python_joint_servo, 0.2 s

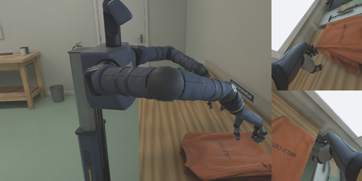R joints 104 38 -117 99 65 -47 61, 611 -138 1013, 0 0 -100, 97 24 0, 44, tips 15 18 124, 21 76 126, 4 77 125, -13 76 122, -28 79 109. L joints 78 61 -91 117 55 -45 38, 530 184 987, 9 -6 -99, -86 50 -11, 43, tips 14 -18 124, 21 -77 125, 4 -76 125, -13 -76 122, -28 -79 110. Torso joints 750. Base. Camera 405 -955 1490, -25 91 -34, 97 25 -4
right.servo_j([1.815, 0.659, -2.037, 1.721, 1.131, -0.823, 1.068])
right.gripper.move(0.044)
right.move_thumb(0.015, 0.018, 0.124)
right.move_index(0.021, 0.076, 0.126)
right.move_middle(0.004, 0.077, 0.125)
right.move_ring(-0.013, 0.076, 0.122)
right.move_little(-0.028, 0.079, 0.109)
left.servo_j([1.361, 1.069, -1.586, 2.036, 0.959, -0.781, 0.662])
left.gripper.move(0.043)
left.move_thumb(0.014, -0.018, 0.124)
left.move_index(0.021, -0.077, 0.125)
left.move_middle(0.004, -0.076, 0.125)
left.move_ring(-0.013, -0.076, 0.122)
left.move_little(-0.028, -0.079, 0.110)
torso.move(0.750)
base.move(0.000, 0.000, 0.000)

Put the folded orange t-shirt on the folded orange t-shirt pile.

right.move_middle(0.004, 0.076, 0.125)
right.move_little(-0.027, 0.078, 0.109)
left.servo_j([1.342, 1.154, -1.628, 2.016, 1.101, -0.606, 0.381])
left.gripper.move(0.044)
left.move_thumb(0.015, -0.018, 0.124)
left.move_ring(-0.013, -0.077, 0.122)
